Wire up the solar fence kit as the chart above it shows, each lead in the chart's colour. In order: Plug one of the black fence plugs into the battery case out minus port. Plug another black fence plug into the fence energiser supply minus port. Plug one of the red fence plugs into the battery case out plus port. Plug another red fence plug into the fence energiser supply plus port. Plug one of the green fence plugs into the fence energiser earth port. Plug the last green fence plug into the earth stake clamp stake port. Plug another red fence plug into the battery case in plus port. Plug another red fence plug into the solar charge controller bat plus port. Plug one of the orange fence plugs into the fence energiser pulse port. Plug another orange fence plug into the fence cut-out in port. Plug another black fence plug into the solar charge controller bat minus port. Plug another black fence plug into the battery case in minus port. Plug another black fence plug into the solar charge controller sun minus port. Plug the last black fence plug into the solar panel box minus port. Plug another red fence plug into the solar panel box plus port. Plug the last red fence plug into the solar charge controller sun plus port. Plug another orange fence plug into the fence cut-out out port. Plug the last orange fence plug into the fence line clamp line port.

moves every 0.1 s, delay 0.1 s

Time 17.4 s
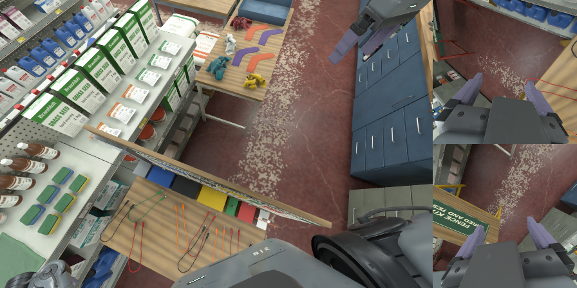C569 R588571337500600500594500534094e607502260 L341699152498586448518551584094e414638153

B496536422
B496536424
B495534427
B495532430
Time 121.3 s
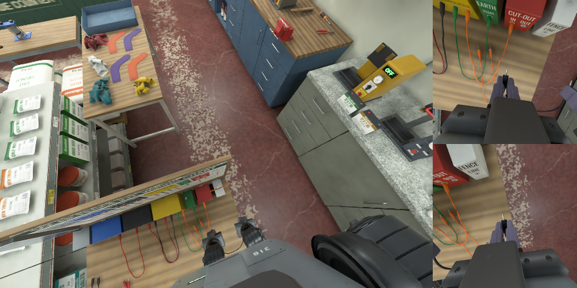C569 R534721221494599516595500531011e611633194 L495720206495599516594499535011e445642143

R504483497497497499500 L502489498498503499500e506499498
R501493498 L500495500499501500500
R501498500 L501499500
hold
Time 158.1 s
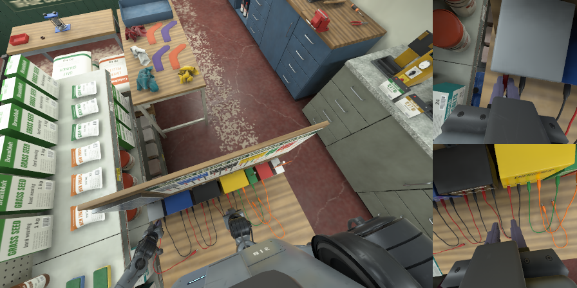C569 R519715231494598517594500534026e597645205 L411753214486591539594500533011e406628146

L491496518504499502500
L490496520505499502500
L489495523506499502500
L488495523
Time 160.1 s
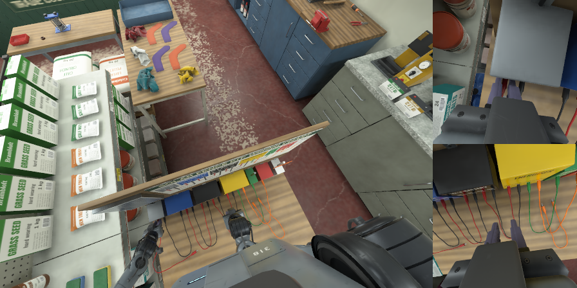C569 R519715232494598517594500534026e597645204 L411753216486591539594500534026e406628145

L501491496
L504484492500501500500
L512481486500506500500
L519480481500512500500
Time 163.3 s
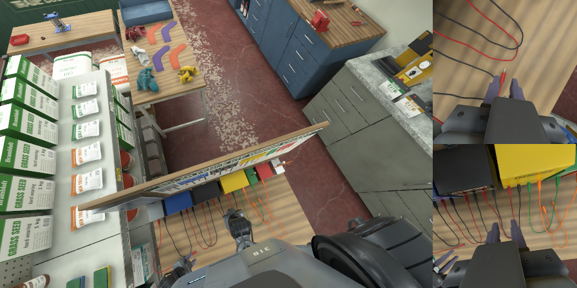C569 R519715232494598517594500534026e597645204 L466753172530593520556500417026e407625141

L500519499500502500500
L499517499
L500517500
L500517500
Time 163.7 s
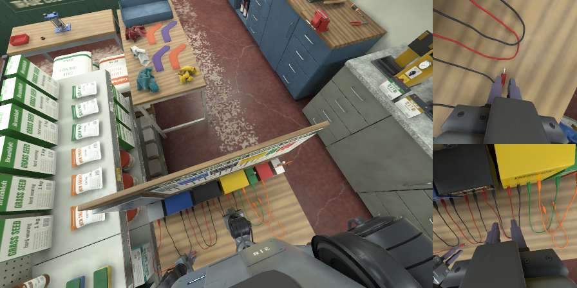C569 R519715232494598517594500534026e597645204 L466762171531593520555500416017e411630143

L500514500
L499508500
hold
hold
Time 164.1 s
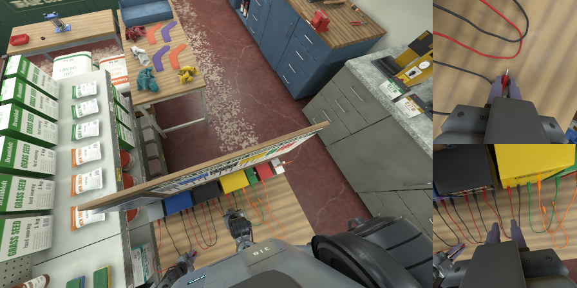C569 R519715232494598517594500534026e597645204 L466765172531593520555500416017e414632144

L499501500500501501483
hold
hold
hold
hold
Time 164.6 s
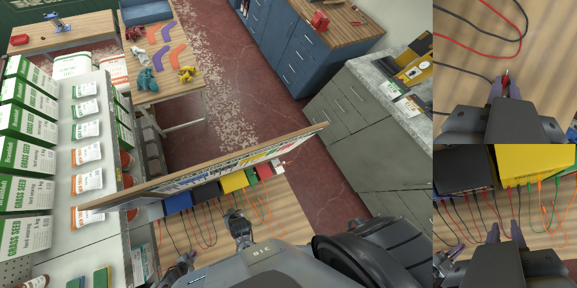C569 R519715232494598517594500534026e597645204 L466765172530593519554500416011e414632144

hold
L500498500
L500486501500499500500
L499472501500497500500
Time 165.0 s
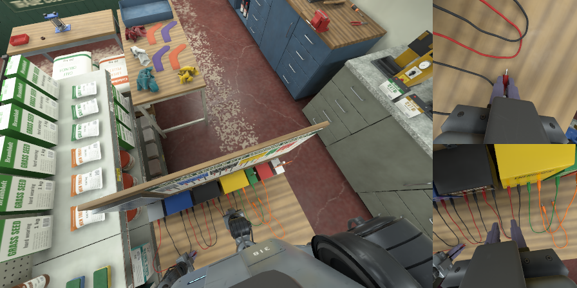C569 R519715232494598517594500534026e597645204 L467763172530593520555500416011e412631143

L497470502500492500500
L498476504500487500500
L499484505500483500500
L497490505500482500500
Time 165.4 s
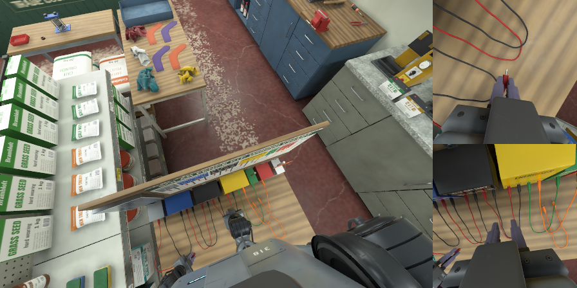C569 R519715232494598517594500534026e597645204 L466753173527593523566500425011e408624138

L497492505501482500500
L497492506501482500500
L497493506500482500500e504497493
L497493505500483500500
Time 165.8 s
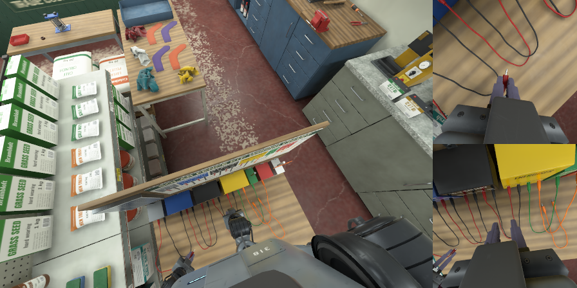C569 R519715232494598517594500534026e597645204 L464749175519593530585500447011e411622134

L497492505500483500500
L497493505500482500500
L497493505500482500500
L497492505500482500500
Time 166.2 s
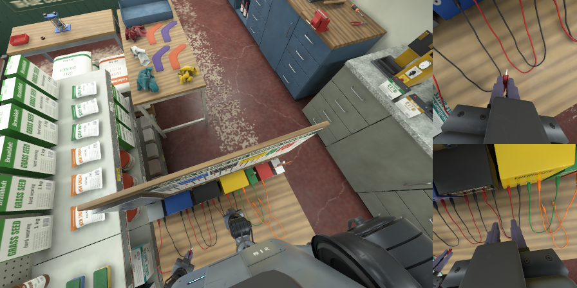C569 R519715232494598517594500534026e597645204 L463745178511593534596499472011e414621130

L497492504500483500500
L496493505500483500500
L496493505500482501500
L497492504500482501500
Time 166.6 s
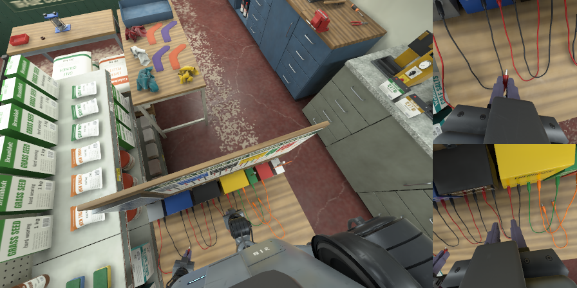C569 R519715232494598517594500534026e597645204 L461742180501593536600499498011e419620126

L497492504501482500500
L494494507500483500500
L488500518500485500500
L480508530500488500500
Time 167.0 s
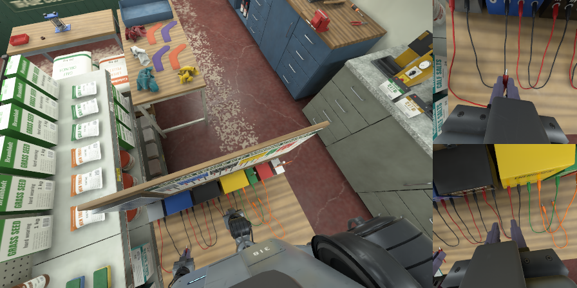C569 R519715232494598517594500534026e597645205 L458740184490593535596500528011e424621124

L475514536500493500500
L474517540e492517521
L474518541
L474517540
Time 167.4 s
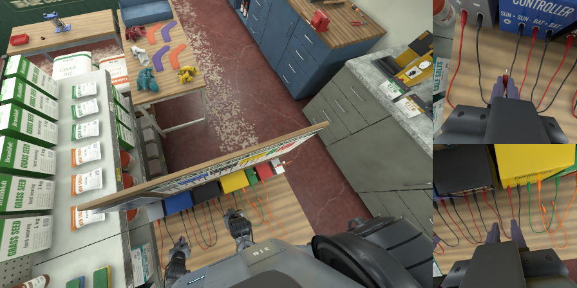C569 R519715232494598517594500534026e597645204 L446747202488593534594500534011e423628133

L479514536
L484511531
L489508524
L493505518
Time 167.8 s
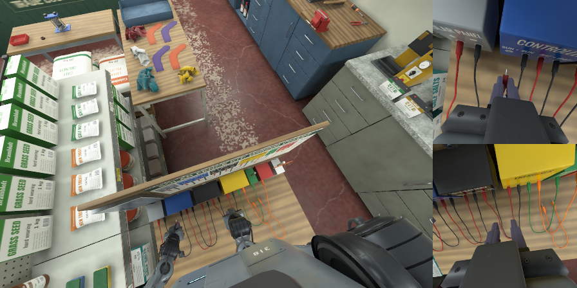C569 R519715232494598517594500534026e597645204 L439752215488593534594500534011e422634141

L496503510
L498501506
hold
L500500501
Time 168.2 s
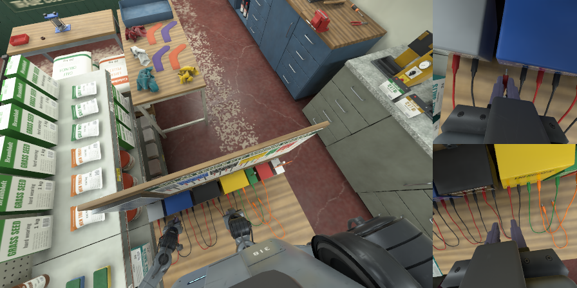C569 R519715232494598517594500534026e597645204 L437753219488593534594500534011e422636143

hold
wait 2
L499500502
L498500505
L497500507
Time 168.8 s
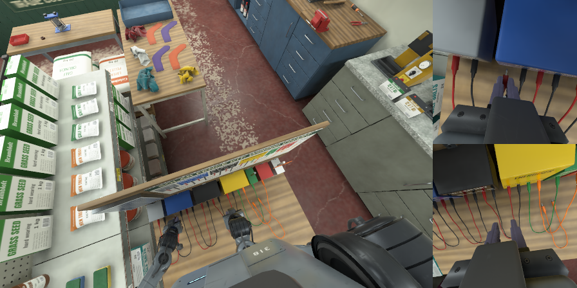C569 R519715232494598517594500534026e597645205 L437753220488593534594500534011e422636143

L497500507
L497499508501500501500
L496499509
L495498511502500501500
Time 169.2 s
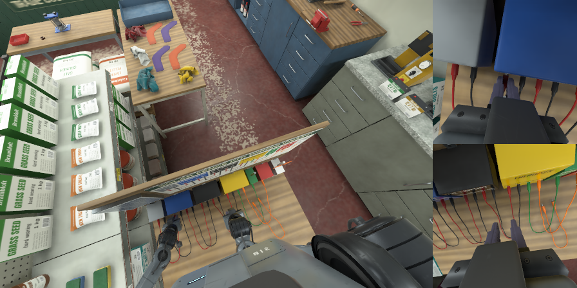C569 R519715231494598517594500534026e597645205 L436753222488593534594500533011e422637145

L494498512503500501500
L493497515
L492496517504499501500
L491496518
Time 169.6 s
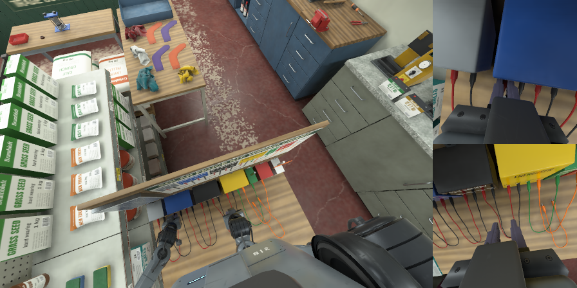C569 R519715231494598517594500534026e597645205 L435753224488593534594500533011e422637146

L490495520505499502500
L490495521
L490496519
L493497514503499501500
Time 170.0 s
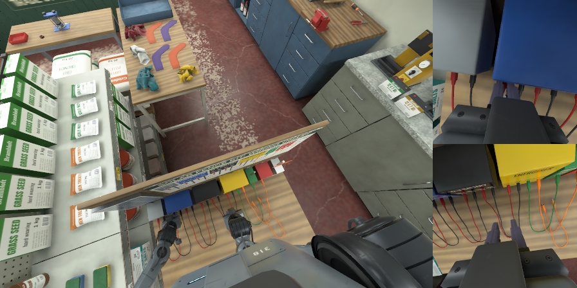C569 R519715231494598517594500534026e597645205 L435753224488593534594500533011e422637146

L497498507501499500500e498500502
L500500501500500500500e498499501
L502500497499500500500
L503501496
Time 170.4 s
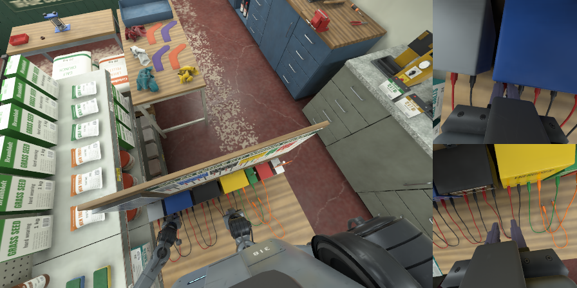C569 R519715232494598517594500534026e597645204 L435753224488593534594500533011e421637146

hold
hold
L501500498499500500515
L500500500
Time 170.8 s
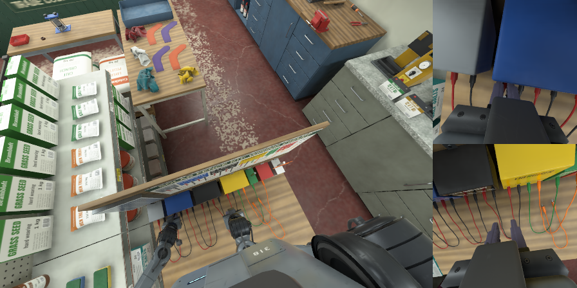C569 R519715232494598517594500534026e597645204 L436753224487593533594501534011e422637146

L500500500500500500500
hold
hold
R500501500 L500499500
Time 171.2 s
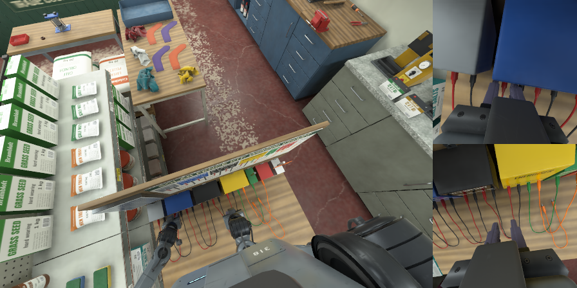C569 R519715232494598517594500534026e597645204 L435753224487593533594501534026e422637146

R500505500501499500500 L501492497
R500510499502497500500 L505485494
R499515498502496501500 L516480491500498500500
R499519498503495501500 L528477490500496500500
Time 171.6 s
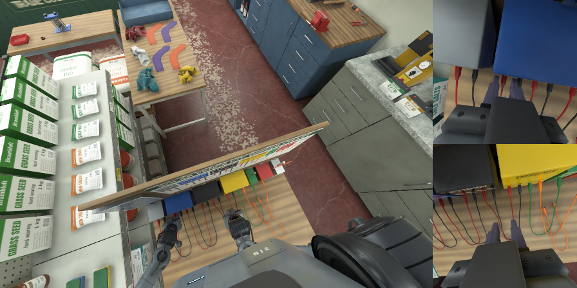C569 R518720231493598519593500537026e599644204 L439747222487593533594501535026e421635142

R499523498503494502500 L540482491500495500500
R499527497503493502500 L545490492500493500500
R500529497504492502500 L549497494500492500500
R499530497504492503500 L549501494500493500500
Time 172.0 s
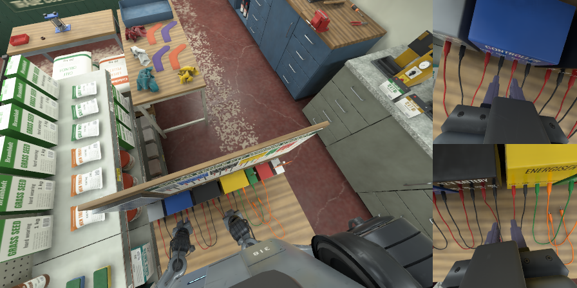C569 R518733230487596524588499548026e601643204 L461742218484594532589500545026e433637139

R499529497504492503500 L548506493500493500500e538512507
R498526497504492503500 L547509493500493500500e539511510
R498522497503494502500 L545510494501493500500e540509511
R499519498502495502500 L541511495501494500500
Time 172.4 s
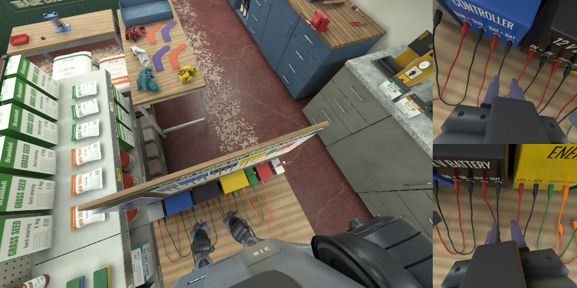C569 R517744229482594528582499557026e600644205 L481746215481593530584500554026e450642143

R499514498502496502500 L529509496500496500500
R499509499501497501500 L518505498500497500500
R498505499 L508502498
hold
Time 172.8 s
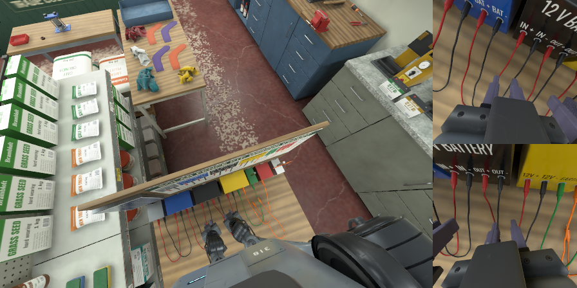C569 R517748228479594528580500560026e599644206 L488748214479593530582500558026e460643146

L500500500
hold
B500499500
B500494500
B500484500
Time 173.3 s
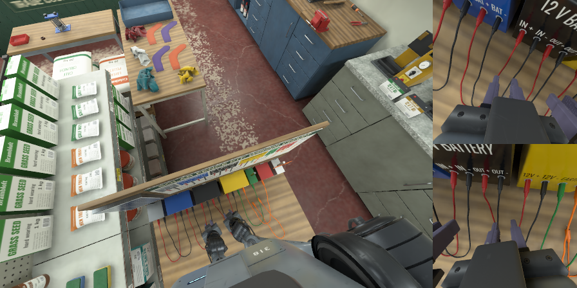C569 R517748228479594528580500560026e599644206 L488748214479593530582500557026e460643146

B500473500
R503500501501500500500 B500462500
B500453500
B500446500
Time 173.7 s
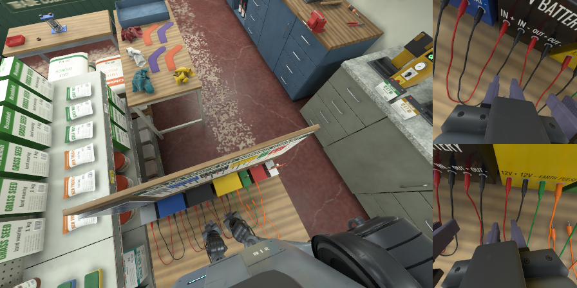C569 R517748228479593529580499560026e599644206 L488748214480593530582500557026e459643146

B500440500
B500437499
B500436499
B500437500
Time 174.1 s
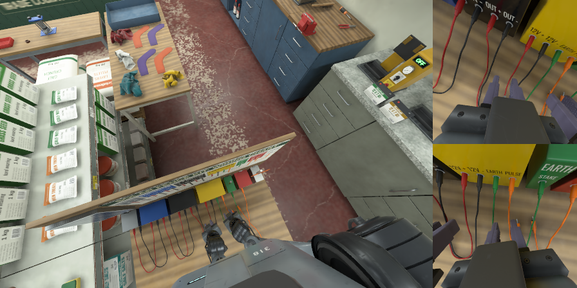C569 R517748228479593529580499560026e598644206 L488748214480593530582500557026e459643146

B500439500
B500443500
B500450500
B500458500
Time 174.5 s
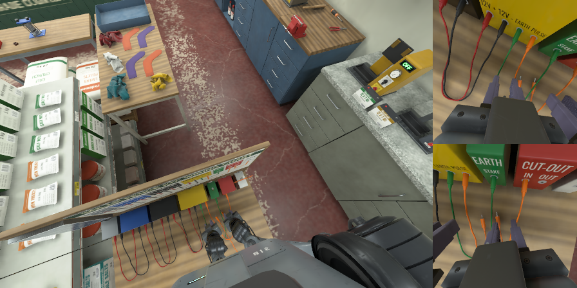C569 R517748228479593529580499560026e596644205 L489748214480593530582500557026e457643145

B500468500
B500478500
B500489500
hold
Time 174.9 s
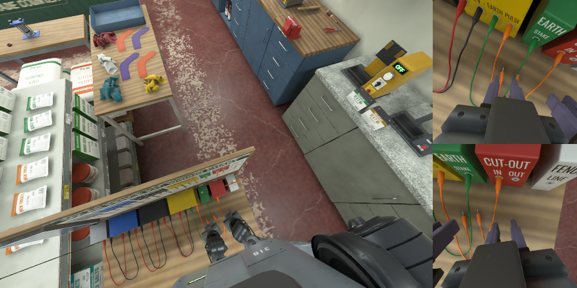C569 R517748228479593529580499560026e598644206 L489748214480593530582500557026e459643146

hold
hold
hold
hold
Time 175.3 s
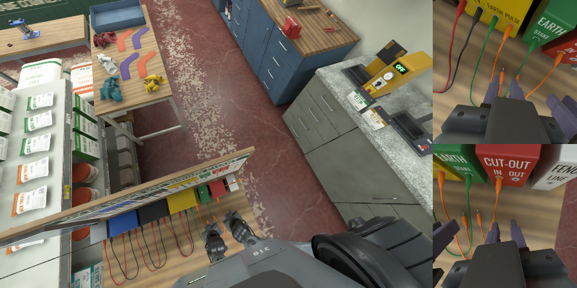C569 R517748228479593529580499560026e599644206 L488748214480593530582500557026e459643146

hold
L502501495500499500481
L505502491
L506502490500499500500
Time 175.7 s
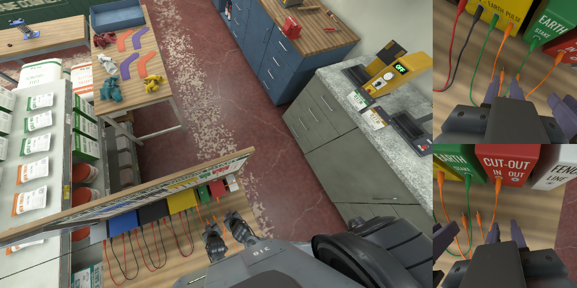C569 R517748228479593529580499560026e599644206 L490748211479593530581500558026e460643145

L505502491
L504501493500499500500
L502502495
L499510500
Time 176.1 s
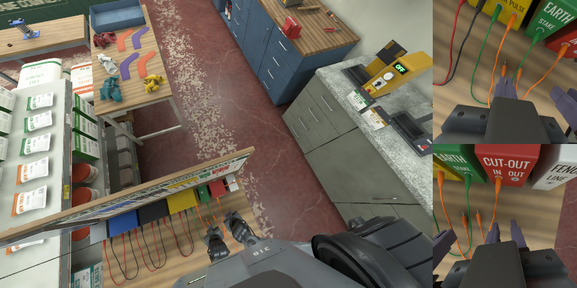C569 R517748228479593529580499560026e599644206 L491749209479593529581500559004e462642144

L496518504
L495522507
L495522508
L496518506
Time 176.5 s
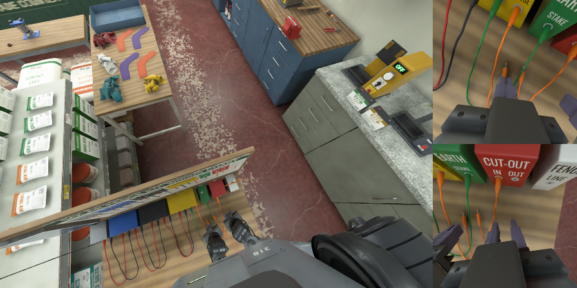C569 R517748228479593529580499560026e599644206 L489758211479593529581500559004e464645150

L497512504500500500519
L499506501
hold
hold
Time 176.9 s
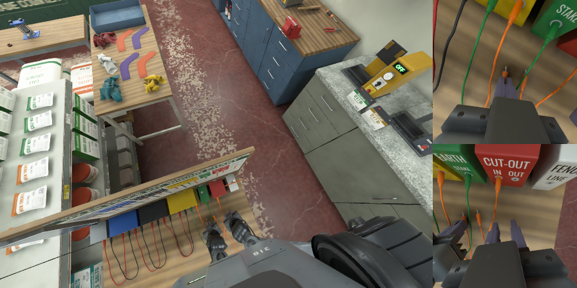C569 R517748228479593529580499560026e598644206 L489762212479593529581500559013e464645152

hold
hold
L499501500
L498505501
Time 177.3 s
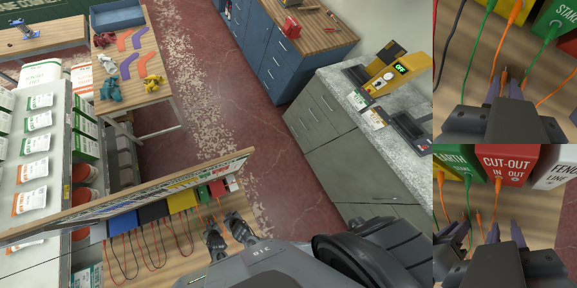C569 R517748228479593529580499560026e599644206 L488762212479593529581500559023e464646152

L498508503
L499508504
L499507502
L499504501
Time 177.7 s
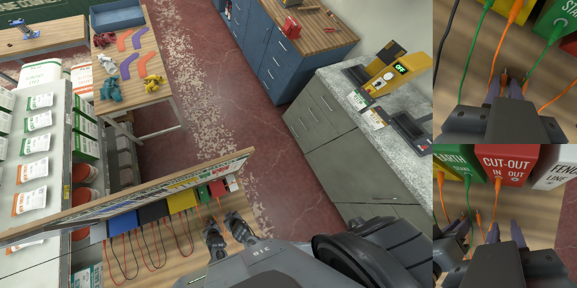C569 R517748228479593529580499560026e599644206 L488765213479593529581500559023e465646155

hold
hold
L500500500500500499477
hold
hold
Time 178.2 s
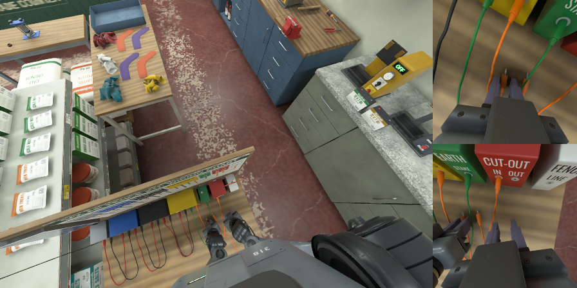C569 R517748228479593529580499560026e599644206 L488765213479593529581499559023e465647155

hold
hold
hold
hold
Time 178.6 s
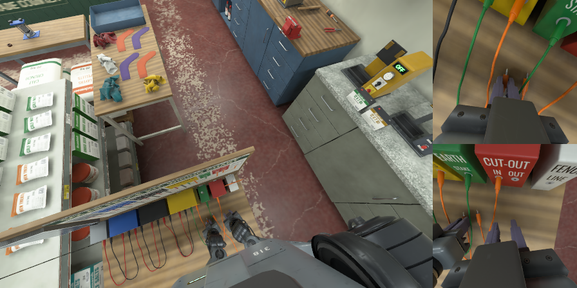C569 R517748228479593529580499560026e599644206 L488765213480593529581499559011e465646155

hold
L501492498
L505478493
R493500497 L504467488e490491476
R480500492 L499461486e484489473
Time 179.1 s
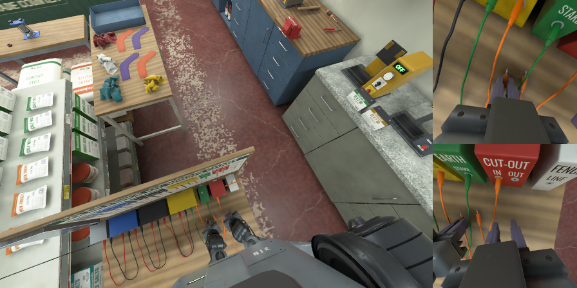C569 R517748228479593529580499560026e597645205 L489759211480593529581499559011e462644148

R467500488500501500500 L481468487e477489474
R461500485 L461485489e468490479
R465499487 L449496491e462491484
R475499492 L447499492e462490487
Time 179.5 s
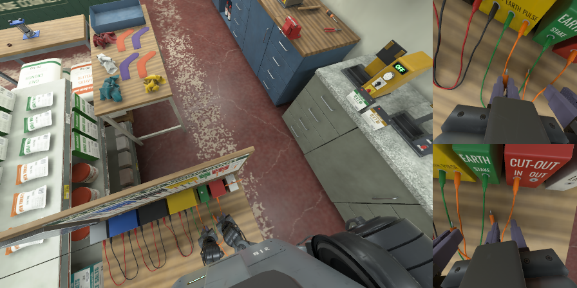C569 R501748222479593529581499559026e584648202 L474748206479593529581500559011e449639138

R487500495 L457500494500500500500e468490490
R494501497 L469500496e478493494
R498500500 L481500497e487495497
R499500500 L491500498
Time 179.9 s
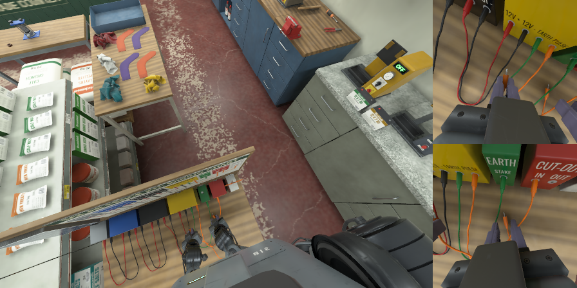C569 R497748221479593529581499559026e580648201 L460748203479593529581500559011e438635135

L495500499
hold
hold
hold
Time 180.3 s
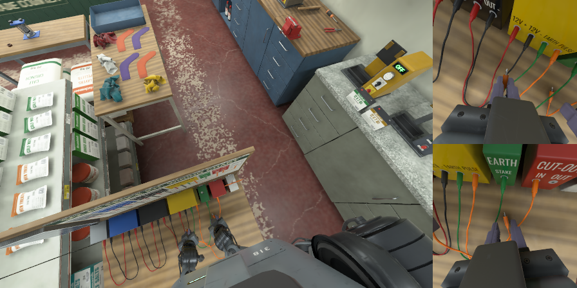C569 R497748221479593529581499559026e580648201 L458748203479593529581500559011e437635135

R502500495500499500481
R504501490500498501500
R505502489500498501500 L500500500
R505502491500498500500
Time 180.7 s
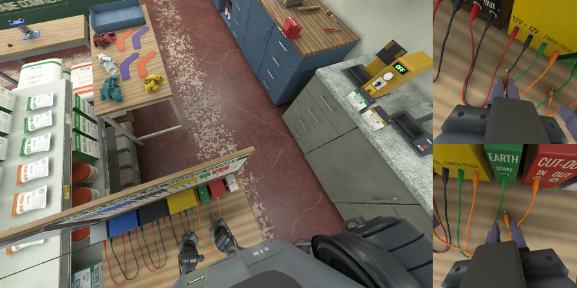C569 R498749218478593529579500561006e581648200 L458748203479593529581500559011e437635135

R504501493499498500500
R503502495499498500500
R499510500
R495519505
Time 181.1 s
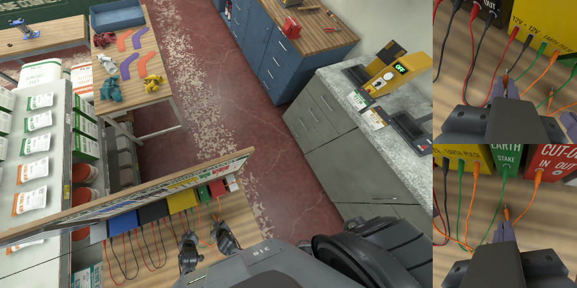C569 R499750215477593527578500563004e581648200 L458748203479593529581500559011e437635135

R493524508
R495524508
R499517507
R502510505500500500519
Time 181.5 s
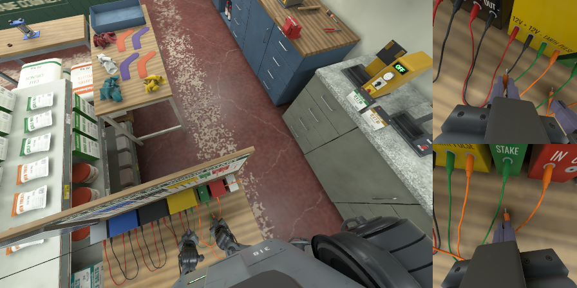C569 R497760219477593528578500563004e574649203 L458748203479593529581500559011e437635135

R502504504
hold
R500500500
hold
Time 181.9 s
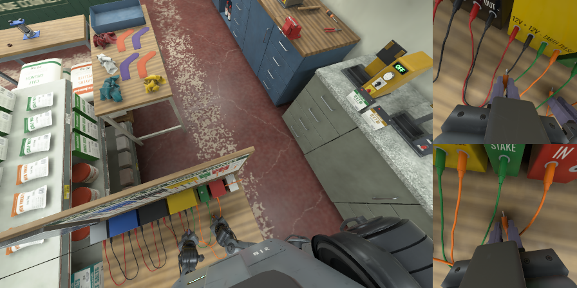C569 R497762220477593528578500563023e574650203 L458748203479593529581500559011e437635135

hold
R500501500
R499505501
R498508503
R497508503
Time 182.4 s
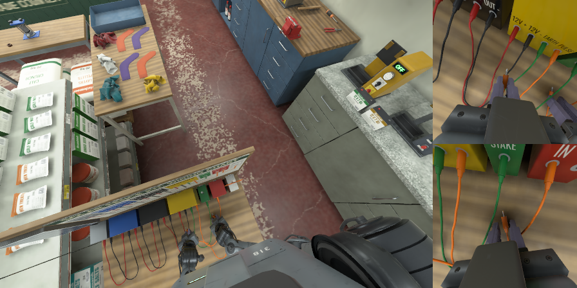C569 R497763220477593528578500563023e572650204 L458748203479593529581500559011e437635135

R498507502
R499504501
hold
hold
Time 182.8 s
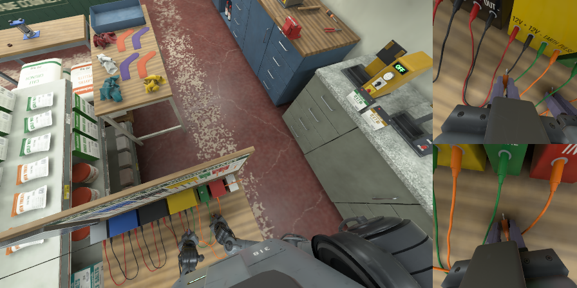C569 R496765221477593528578500563023e570650204 L458748203479593529581500559011e437635135

R501500500500500500477
hold
hold
hold
hold
